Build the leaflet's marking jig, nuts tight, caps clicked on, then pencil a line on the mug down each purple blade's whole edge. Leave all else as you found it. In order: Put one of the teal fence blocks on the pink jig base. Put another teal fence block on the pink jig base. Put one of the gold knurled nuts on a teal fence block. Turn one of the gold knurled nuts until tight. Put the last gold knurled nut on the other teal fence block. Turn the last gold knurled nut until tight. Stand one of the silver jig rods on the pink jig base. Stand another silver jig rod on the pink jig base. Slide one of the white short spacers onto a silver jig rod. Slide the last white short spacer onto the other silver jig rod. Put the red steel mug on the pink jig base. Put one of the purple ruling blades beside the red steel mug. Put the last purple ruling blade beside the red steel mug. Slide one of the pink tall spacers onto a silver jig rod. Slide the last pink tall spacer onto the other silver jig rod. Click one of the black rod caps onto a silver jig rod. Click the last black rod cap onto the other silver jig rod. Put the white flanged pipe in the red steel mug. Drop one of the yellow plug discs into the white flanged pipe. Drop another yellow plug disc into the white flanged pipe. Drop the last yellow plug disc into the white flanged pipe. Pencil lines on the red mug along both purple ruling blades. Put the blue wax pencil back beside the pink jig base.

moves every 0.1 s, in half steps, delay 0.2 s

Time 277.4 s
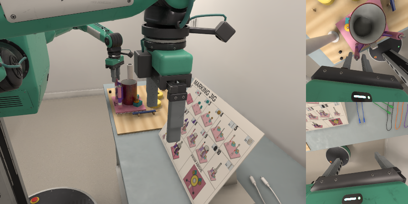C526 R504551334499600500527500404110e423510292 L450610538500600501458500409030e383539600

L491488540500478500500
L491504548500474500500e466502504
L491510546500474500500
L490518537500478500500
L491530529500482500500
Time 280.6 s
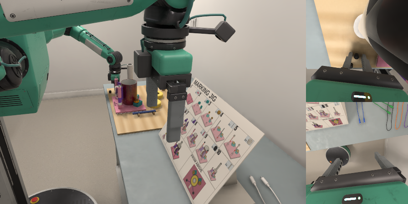C526 R504551335499600500527500404110e423510292 L446643563500600500509500400030e370550602

hold
hold
hold
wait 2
L498474499
L496446499e489482502
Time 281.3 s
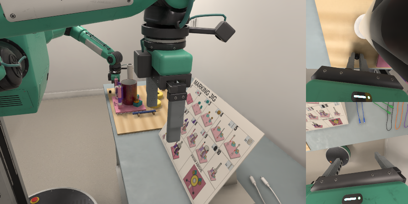C526 R504551335499600500527500404110e423510292 L446643563500600500509500400015e370550602

L497422497
L499410491
L503406469
L508408445
L511412436e537470497
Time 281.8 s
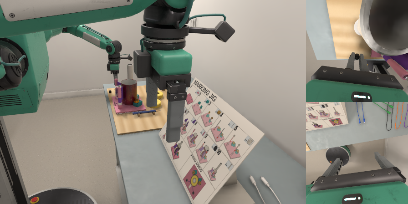C526 R504551335499600500527500404110e423509292 L446623560500600500510500400015e366545602

L511416436
L507430441500502500500
L506450451
L504472461
L503486469
